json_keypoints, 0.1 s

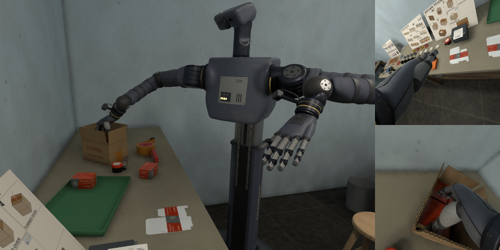R 319 -621 930, 20 2 -98, 10 -100 0, 91, tips 15 -6 125, 21 100 126, 4 101 125, -13 102 122, -27 96 106. L 441 301 1062, 5 -1 -100, -98 21 -5, 29, tips 56 -104 74, 27 -144 97, 5 -153 102, -17 -145 97, -40 -124 84. Base. Camera 1092 430 1320, -80 -54 -25, -56 83 1
{"right": {"points": [295.1, -624.2, 1047.9, 313.6, -566.2, 930.5, 324.3, -676.7, 930.1], "thumb": [14.8, -5.7, 124.8], "index": [21.1, 99.6, 126.1], "middle": [3.8, 100.9, 125.4], "ring": [-12.8, 101.7, 121.7], "little": [-27.5, 96.3, 106.4]}, "left": {"points": [434.5, 303.0, 1181.8, 416.5, 306.5, 1060.7, 464.8, 296.3, 1063.3], "thumb": [55.6, -104.0, 74.3], "index": [26.7, -143.8, 96.9], "middle": [4.6, -153.2, 101.9], "ring": [-17.4, -145.0, 97.2], "little": [-40.1, -124.3, 83.8]}, "base": [0.0, 0.0, 0.000]}

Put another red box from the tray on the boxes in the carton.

{"right": {"points": [295.6, -638.0, 1072.4, 313.8, -577.5, 955.0, 325.1, -692.9, 954.6], "thumb": [14.8, -13.0, 122.5], "index": [21.1, 103.1, 125.0], "middle": [3.8, 103.5, 125.3], "ring": [-12.8, 104.5, 121.6], "little": [-27.9, 102.8, 103.1]}, "left": {"points": [434.2, 303.7, 1181.7, 416.0, 307.2, 1060.6, 464.7, 296.9, 1063.2], "thumb": [55.3, -104.1, 74.5], "middle": [4.6, -153.5, 101.4], "ring": [-17.4, -145.1, 97.2], "little": [-40.0, -123.9, 84.4]}, "base": [0.1, 0.0, 0.000]}
